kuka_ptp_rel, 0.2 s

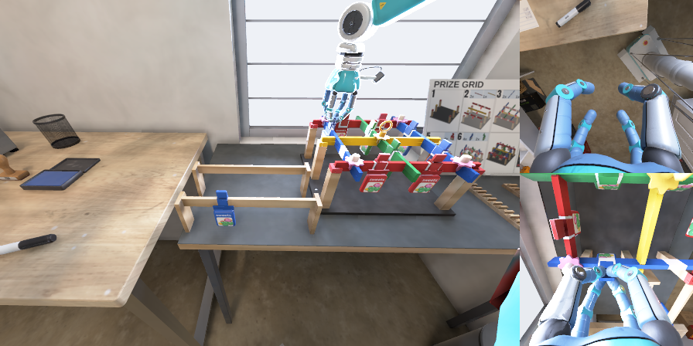R joints 73 75 -97 77 -76 61 89, 481 -505 935, 1 0 -100, -23 97 0, 7, tips 0 -10 122, 9 0 123, 0 10 122, -9 0 123. L joints 84 78 -78 126 -81 82 -22, 366 283 1082, 0 0 -100, 6 -100 0, 48, tips 0 31 123, 31 0 123, 0 -31 123, -31 0 123. Torso joints 534. Base. Head -32 38. Camera 150 -46 1141, 67 -42 -62, -53 -85 0

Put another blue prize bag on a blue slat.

R: PTP_REL {A1 -0.47, A2 -0.53, A3 -0.05, A4 -0.37, A5 -0.12, A6 -0.49, A7 0.08}
R: GRIP(0.0)
L: PTP_REL {A1 -0.02, A2 0.02, A3 -0.01, A4 -0.03, A5 0.00, A6 -0.01, A7 -0.06}
L: GRIP(48.2)
